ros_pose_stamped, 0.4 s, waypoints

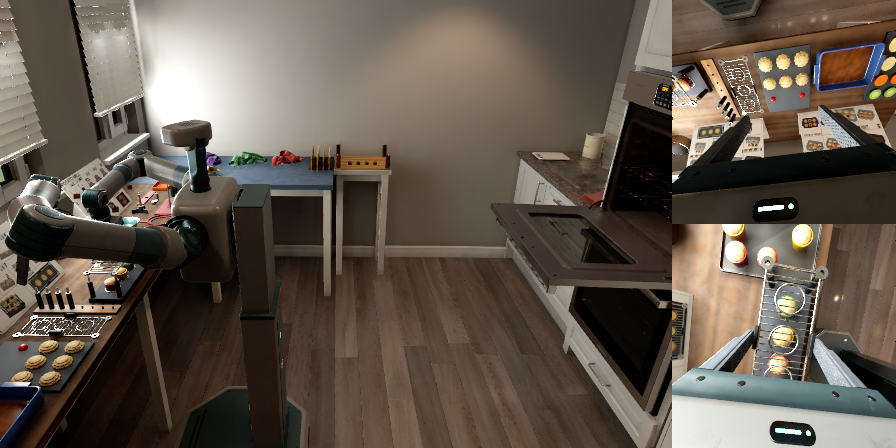R 486 -216 151, 0 -25 -97, -100 1 0, 110. L 479 272 356, 33 -1 -94, 1 100 -1, 126. Base. Camera -367 1487 1057, -1 -91 -42, -100 1 1
right_pose: {position: {x: 0.4863, y: -0.2157, z: 0.1514}, orientation: {x: 0.698, y: -0.705, z: 0.091, w: 0.091}}
right_gripper: {position: 0.1096}
left_pose: {position: {x: 0.4791, y: 0.2717, z: 0.3561}, orientation: {x: 0.003, y: 0.986, z: -0.003, w: 0.167}}
left_gripper: {position: 0.1263}
base: {forward: 0.0000, left: 0.0000, turn_left: 0.000}

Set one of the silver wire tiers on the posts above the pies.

right_pose: {position: {x: 0.4866, y: -0.2158, z: 0.1396}, orientation: {x: 0.698, y: -0.705, z: 0.091, w: 0.091}}
right_gripper: {position: 0.0935}
left_pose: {position: {x: 0.4791, y: 0.2717, z: 0.3560}, orientation: {x: 0.003, y: 0.986, z: -0.003, w: 0.167}}
base: {forward: 0.0000, left: 0.0001, turn_left: 0.001}
